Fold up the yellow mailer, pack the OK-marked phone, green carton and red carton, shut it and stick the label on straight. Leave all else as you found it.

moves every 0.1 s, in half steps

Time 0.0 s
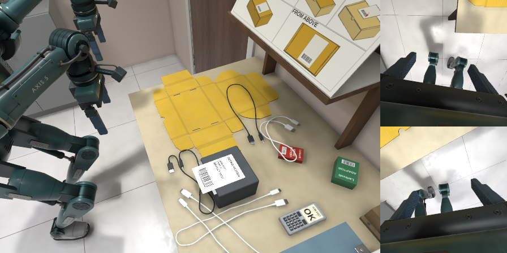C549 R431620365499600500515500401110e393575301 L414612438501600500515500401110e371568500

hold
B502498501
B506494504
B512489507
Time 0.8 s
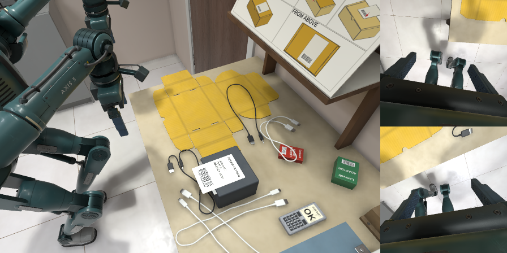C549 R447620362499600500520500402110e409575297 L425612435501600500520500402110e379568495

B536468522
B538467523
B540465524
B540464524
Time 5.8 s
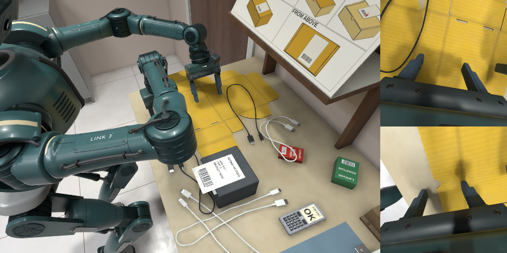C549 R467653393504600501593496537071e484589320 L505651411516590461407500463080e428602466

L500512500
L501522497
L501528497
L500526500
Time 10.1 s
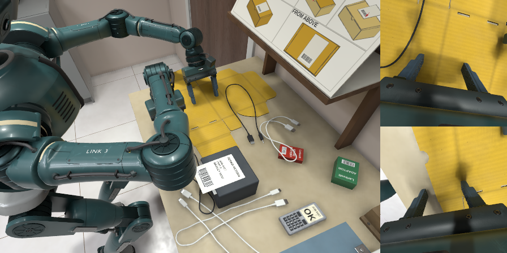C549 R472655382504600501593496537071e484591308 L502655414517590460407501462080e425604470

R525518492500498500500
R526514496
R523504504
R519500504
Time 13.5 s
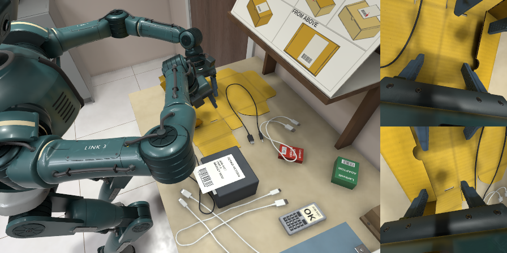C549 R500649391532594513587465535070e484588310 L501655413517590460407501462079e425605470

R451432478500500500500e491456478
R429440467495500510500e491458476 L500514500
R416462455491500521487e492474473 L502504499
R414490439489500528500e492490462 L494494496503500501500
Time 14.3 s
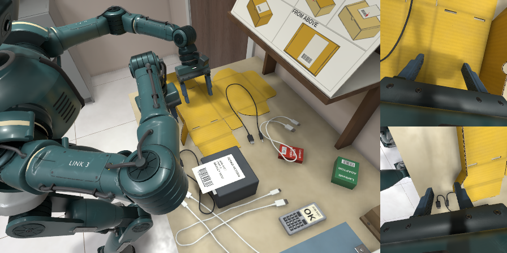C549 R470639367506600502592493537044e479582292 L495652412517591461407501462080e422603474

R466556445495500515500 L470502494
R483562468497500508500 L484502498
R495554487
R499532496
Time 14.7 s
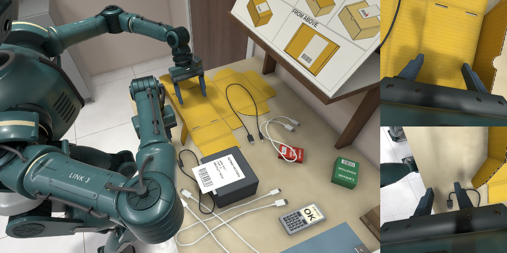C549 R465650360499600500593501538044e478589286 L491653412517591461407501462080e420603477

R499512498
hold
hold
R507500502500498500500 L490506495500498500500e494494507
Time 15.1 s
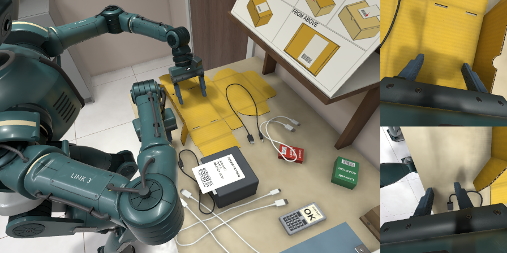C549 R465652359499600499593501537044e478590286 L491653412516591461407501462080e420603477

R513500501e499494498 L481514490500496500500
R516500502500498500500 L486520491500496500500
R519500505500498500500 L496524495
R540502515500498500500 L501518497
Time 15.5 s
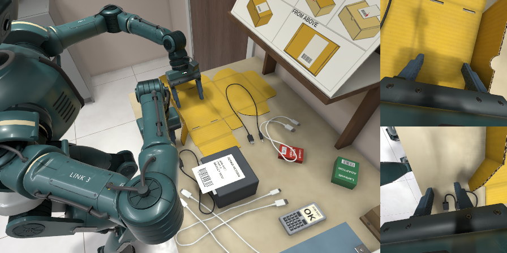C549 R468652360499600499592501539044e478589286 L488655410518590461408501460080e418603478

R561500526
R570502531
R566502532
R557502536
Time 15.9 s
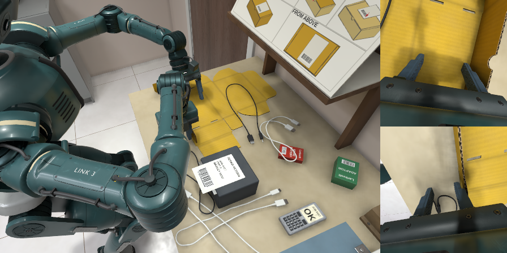C549 R482652366499600499592501539044e480590292 L488655410518590461408501460080e419603478

R544500543e511496541
R526500550e511490551
R510500558
R490502562
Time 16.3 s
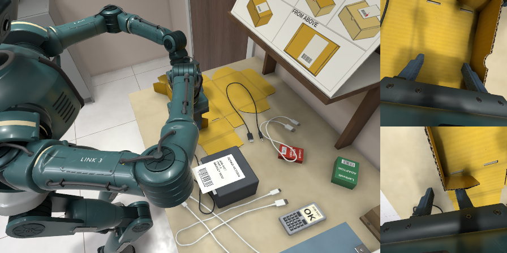C549 R488652376499600499592501539044e483589302 L489655411518590461408501460080e419603478

R480502553500500500489
R481500533
R489500515500500500482
R491500505
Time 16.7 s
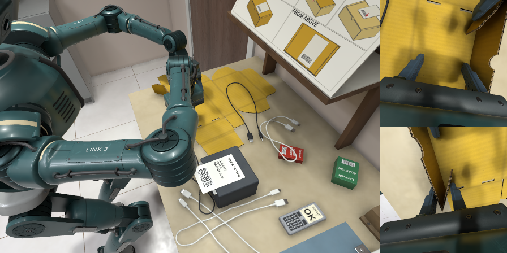C549 R485652384499600499592501539024e484589309 L488655411518590461408501460080e419603478

R493502503500500500485
R493502503
R493500503
hold
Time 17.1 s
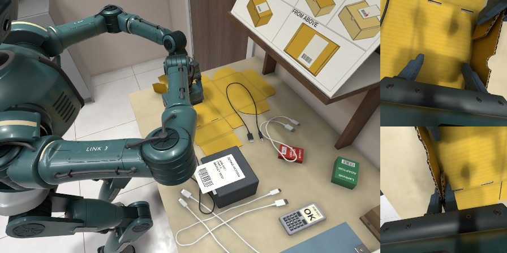C549 R484652384500600499592500539009e484589310 L488655410517590461408501461080e419603478

R494502502501498502514
hold
hold
hold
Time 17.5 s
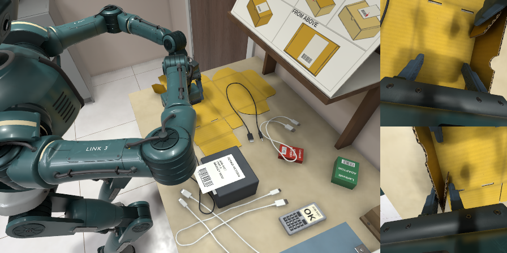C549 R483652384500600500592500540023e484589310 L488655410517590461408501461080e419603478

R504500499501500502511
R515500494
R525498488500500500506
R530490473
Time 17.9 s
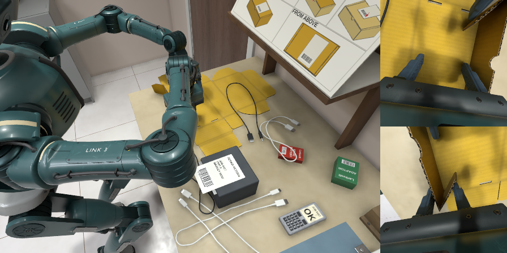C549 R485651383499600500592501539038e484590308 L488655410517590461408501461080e419603478

R527480459
R523472455
R518468459498500501505 L500514500
R510462477 L503494503
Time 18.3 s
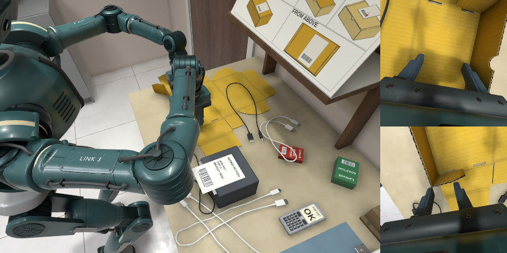C549 R490646374499600500592501540043e482588300 L488655410517590461408501461080e419603478

R504460499503500501510e495476493 L506468504
R506460528510500505500 L506430504
R515462554516500507514 L495408504502500499493
R522478579521500511500 L468424510508500503500
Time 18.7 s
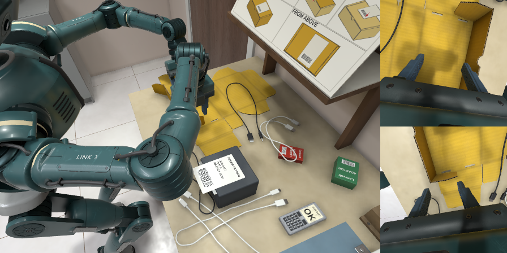C549 R492637379497600506592501540062e482584302 L488643411517591462408501460079e419597478

R523494594528500513514 L438454518514500508484
R516514590531500514500 L412478523521500509500
R505534580531500514506 L395494528526500511488e458468531
R497558563530500510500 L387502531527500513500e456468530
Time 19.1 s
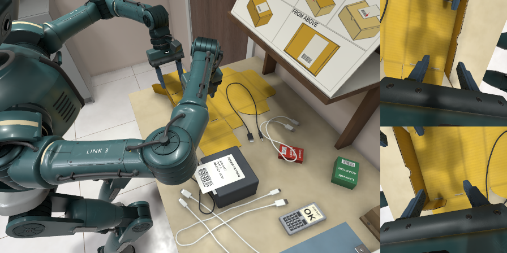C549 R496639398487595527592502540080e484591311 L471636416512596475408501460054e412590483

R492570546525500510500 L389506530527500513491e459476527
R494564524515500505500 L390510526527500513500e465480520
R497550510507502502500 L394516520525500514500e472482515
R498530501 L413536512520502512500
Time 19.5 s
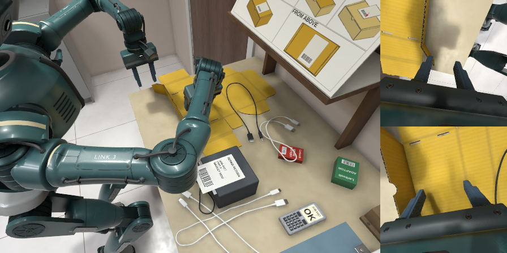C549 R495652404483591538592501540080e484601311 L448638422504600494408501460045e404585488

L440558506514502508500
L469566503
L490554502
L498532501
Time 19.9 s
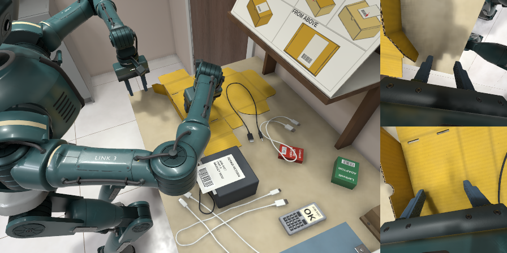C549 R494653404483591539592501539080e484601311 L440650423501600500408501461045e403590489

L499512498
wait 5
R498500501
hold
hold
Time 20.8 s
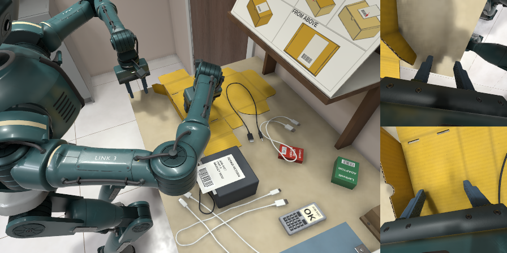C549 R494653404483591539592501539080e484601311 L440651423501600500408500461045e403591489

hold
R488506496500498500500 L503500503500498500500
R476512494500496500500 L506500504
R481520495e500502494 L507500502500498500500
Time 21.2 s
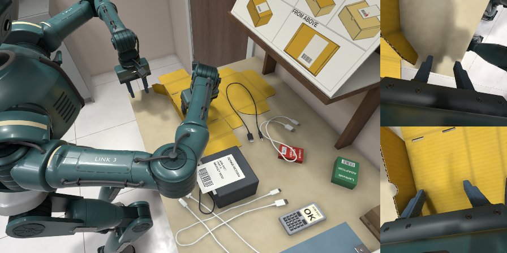C549 R491655403482591538591501541080e484602310 L441651423501600500408500460045e403591489

R493524498 L512500504
R498516501 L536500516
L560500528
R498516501 L568500532
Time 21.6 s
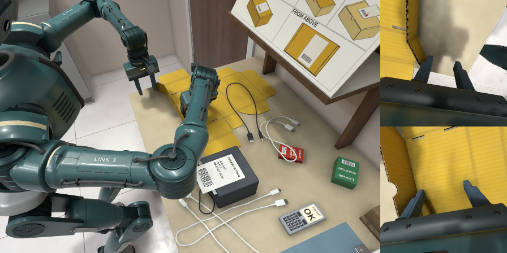C549 R491656403482590539591501541080e484602309 L449651427501600500409500460045e405591488

L569500529e517492489
L565500518e524494484
L560500505
L553500488
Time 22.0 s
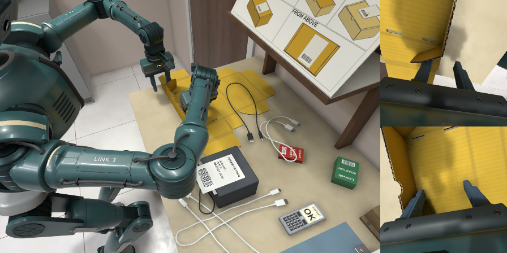C549 R491656403482590539591501541080e484602309 L463651429500600500409500460044e410591485

L547500471
L538500455
L527500449500498500488
L512500463
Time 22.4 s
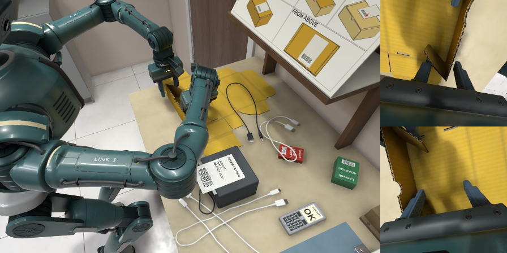C549 R491656403482590539591501541080e484602309 L469651420500600500409500459045e419592478

L502500482500500500476
L499502492
L499502492500500500465
L499502492
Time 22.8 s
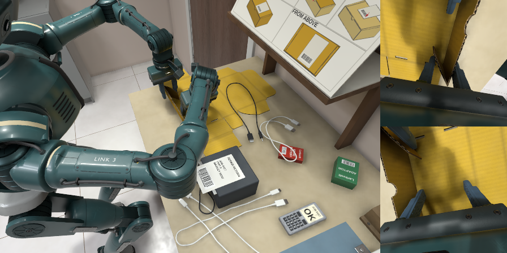C549 R491656403482590539591501541080e484602309 L469651418500600500409501459030e420592476

L498500494
L499500496
L499500498500500500506
hold
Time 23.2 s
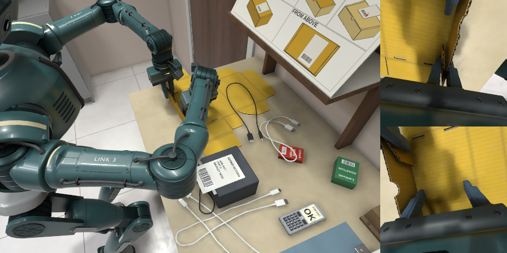C549 R491656403482591539591501541080e484602309 L469651417501600500409501459017e421592476

hold
hold
L503502503500500500511
L508502514
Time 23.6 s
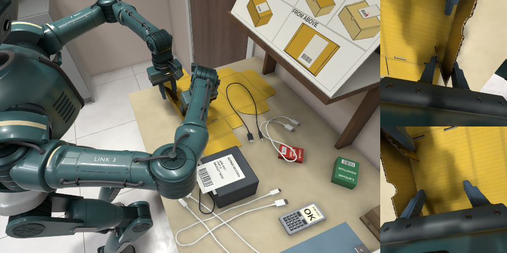C549 R491656403482590539591501541080e484602309 L469651418501600500409501459033e421592476

L509498529500500500507
L498490539e476490522
L488480547e465482531
L481472546
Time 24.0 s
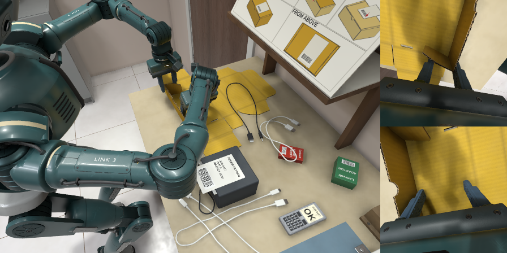C549 R491656403482590539591501541080e484602309 L468648426501600500409501459038e416590480

R501514502 L481470544498500501506
R508498503 L490476536498494501500
R521480509 L504488526498484501507
R544460519 L512492530498474501500
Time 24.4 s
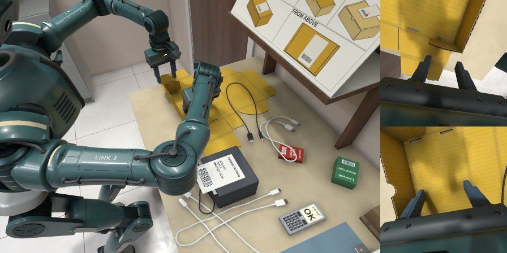C549 R494653405482591538591501541080e484601311 L467644433501600499412500452051e410588484

R560454526503502501500 L513490540498466501507
R557466521499510503500 L517490545497462499500
R549482511497518503500 L518490542497462499503
R533492498494526502500e501482508 L520494531497462499500
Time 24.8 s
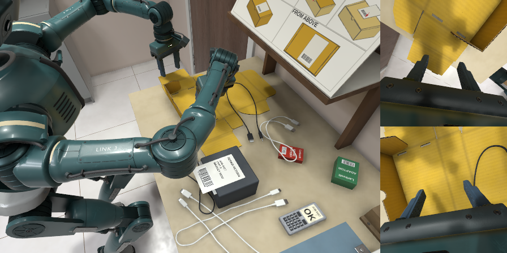C549 R506647408484591539595503532080e484599318 L471641443502600497429499429061e407588486

R521498488491534504500 L522500519497462499500
R516500485491536505500 L526506511500462500500
R513502484491536505497 L528508506500462500503
R513502484491536505500 L529508504497462499500
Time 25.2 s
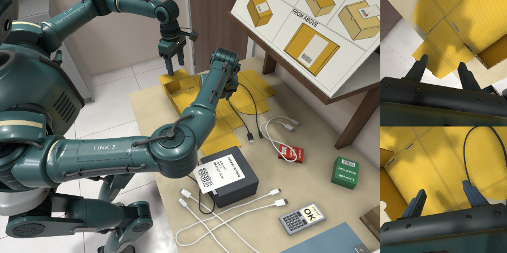C549 R509647405490593536599509505077e484596317 L477643445503600497452498412064e409588485

R515500483491536505500 L527508504497462499500e512498491
R513500484491534504500 L529508504499462498500
R513500484491534504500 L529508504499462498506
R513500484491536505500 L529508504499462498500
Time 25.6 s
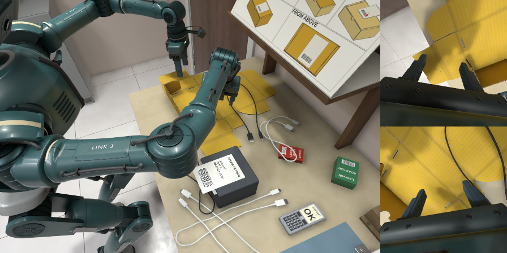C549 R512647401496595531597511479077e484594316 L483644445505600496479497402070e413589483

R513500484491536505500 L530508506499462498500
R512500482491536504500e499486496 L529508504499462498500
R512500482491536504496e499482503 L527508504497462499500
R513502484491534505500 L527510504497464499500e518500485
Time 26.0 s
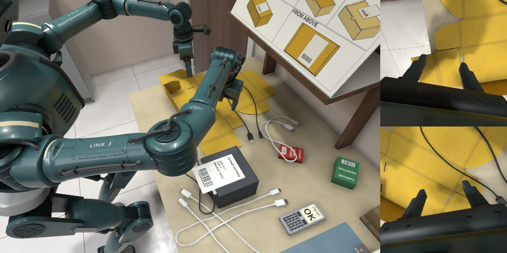C549 R515647398500597525587512452073e484591315 L489646446506600496508496400070e416590480

R513500484491534505493 L529514504500462500500
R513498484491534504500 L528518500500462500500
R513500484491536504500 L525528497498464501500
R511502485491536504500 L521526498500470500500
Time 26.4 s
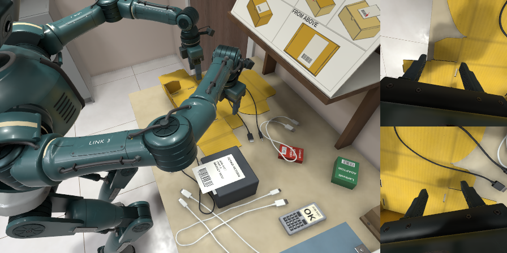C549 R517647394503598518571511431070e484589316 L495651446507600497534495406070e420591476

R512500482489536504500 L514518499500478500500
R512500482490536506500 L506508500
R512502482491534505500
R512510480491530504500
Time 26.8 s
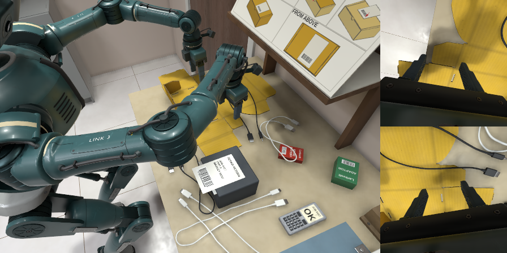C549 R520647390503599510550507414070e484588318 L496652446507600498541495409070e422592475

R513516478491526504500
R513528478494518502500
R512532480e503510490
R506522487500502500500e502502493
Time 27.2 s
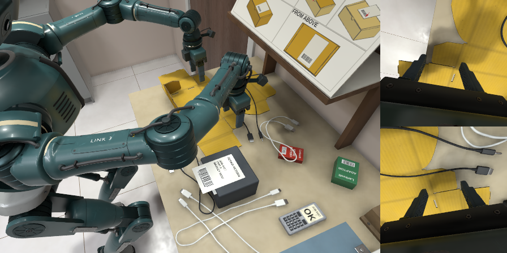C549 R523652386502600506541505409070e484590318 L496652446507600498540495409070e422592475

hold
L500502500
hold
hold
hold
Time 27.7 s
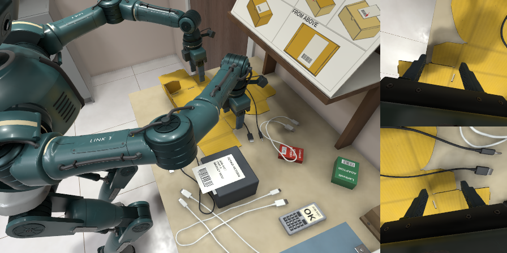C549 R522653386502600506541505409070e484589318 L496652446507600498540495409070e422592475

R498510501501500497500 L499510498501498497500
R496518501503500497500 L499518496502498495500
R498522501500500500500 L501522497501500497500
R501520502499500503500 L505520496499500503500
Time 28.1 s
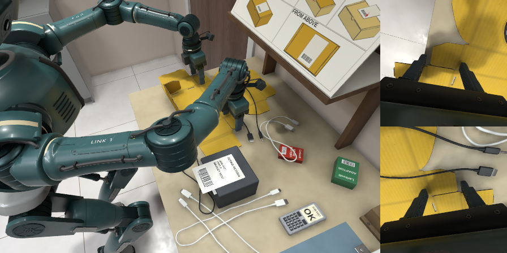C549 R522656386503600507541505409070e484591317 L496656446509600499541495409070e421593475

R498514507 L506512493
R497504510499500503500 L505504492
R496504512 L506504489
R496504512 L506504489
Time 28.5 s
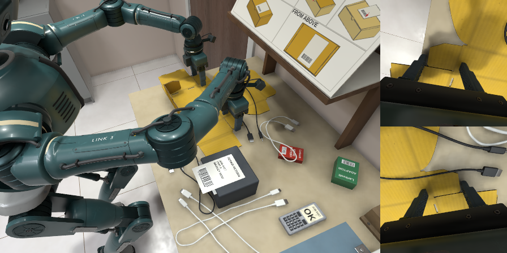C549 R522657387502600505540504409070e484592320 L497656444507600499541496409070e423594473

R497498508 L505500490
R498494507 L502494495
R498486507 L502484495
R497478508 L502478495
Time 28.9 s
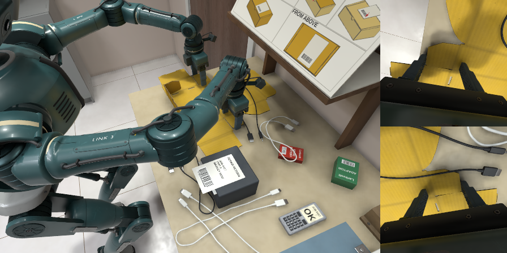C549 R522655388502600505540504409070e484591320 L497655444507600499541496409071e423594473

R495474508 L503476492
R494476511 L503476490
R494478511 L504476488
R494480511 L505480490
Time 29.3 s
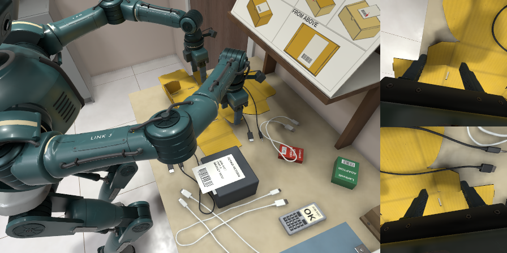C549 R521651389502600505541504409070e484589321 L498650443507600499541496409071e424592472

R499492498 L501494502
R507508484 L493508516
R510524477 L490522523
R510530481 L491528521
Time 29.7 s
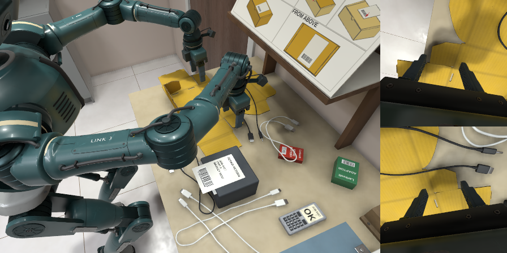C549 R522653386501600506541505409070e484590318 L496653446508600498541495409070e422593474

R506520489 L494522511
R502508495 L498508505
hold
hold
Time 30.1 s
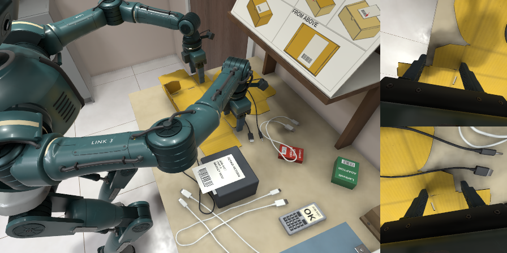C549 R523655385501600506541505409070e484592317 L496654447508600498541495409070e421594475

R498508505 L503508492
R496516512e497498510 L506516487
R495514515e499498513 L507514484e509500490
R494502513 L508504486
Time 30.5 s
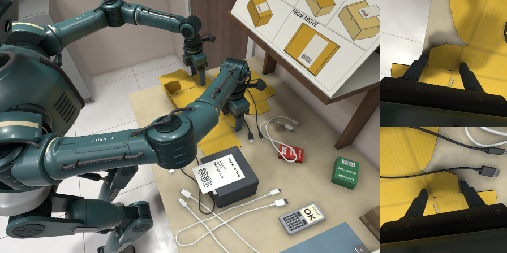C549 R522657387501600506541505409070e484591319 L497656444508600498541495409070e423595474

R494496511503498501500 L508496486497500499500
R497488508507500502500 L502490493493500498500
R497476510516500507500 L503476492484500493500
R495468510526498511500 L503470490476500488500
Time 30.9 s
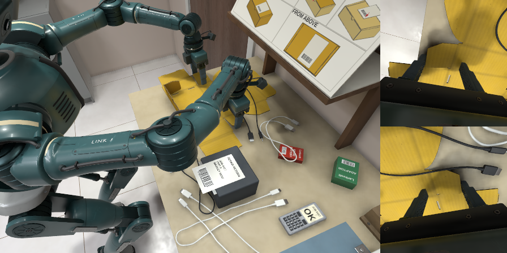C549 R522654388498599513540512409070e484591318 L498653443511599491541488410071e422594474

R494468511531498514500 L504466488469502486500
R492468514531500514500 L506468487466502485500
R491468516534500515500 L509466484466500483500
R490468519534500517500 L508468482466500483500
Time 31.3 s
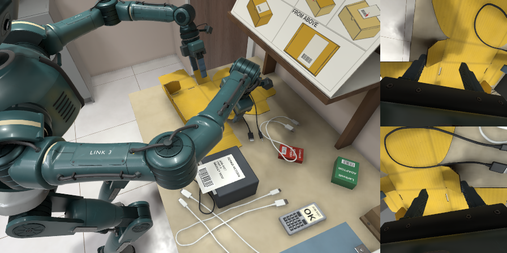C549 R520647391489593536538537415070e484594310 L499646440521592468538462416070e416597480

R491472521534500517500 L509472479466500483500
R490476523534500517493 L511476479466500483492e481518516
R487484527531500514500e499522487 L513482473469500486500e488518509
R484492532526500511480e497520493 L516490468474500489482
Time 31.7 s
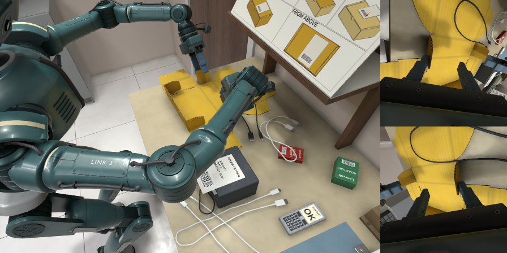C549 R518642396480580556533560427059e484599306 L501642435530580448533440427058e412601484

R483508539516500507500e498520507 L517508461484500493500
R482526541508500503491e500518517 L518526459494500496492
R484544536 L516544464
R487548528 L513550473
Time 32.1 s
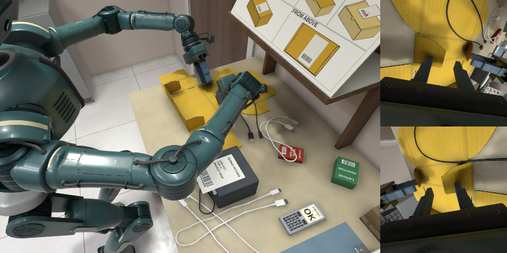C549 R514648404477576560531564430045e484603309 L504648427532576444531436430045e414605481

R491534516 L509536484
R498514505
hold
R499504503 L501504497498500501500
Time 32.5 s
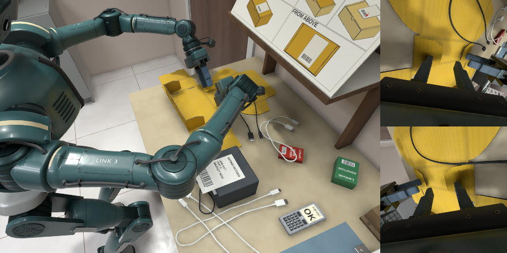C549 R514651405478577560531564430045e484605310 L505650426532577444531436430045e416607480

R502490495 L498490505
R507474484500500500506 L493474516498500501506
R517458461497500499500 L483456539501500502500
R528452444493498498511 L474452555506502504507
